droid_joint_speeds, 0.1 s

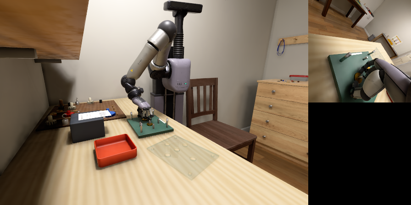R joints 133 1 -52 132 -84 68 27, 335 -314 793, 0 0 -100, 87 49 0, 15, tips 14 20 91, 14 58 92, 5 38 54, -8 35 48. Torso joints 645. Base. Camera 945 -478 1043, -92 32 -25, 33 95 0

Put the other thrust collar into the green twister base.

[0.16, -0.17, -0.11, 0.04, -0.17, 0.04, 0.20, 0.74, -0.010, -0.009, 0.000, -0.010, 0.021, 0.000, 0.000, 0.000, 0.023, 0.000, 0.001, 0.020, 0.000, 0.000, 0.000, 0.00]
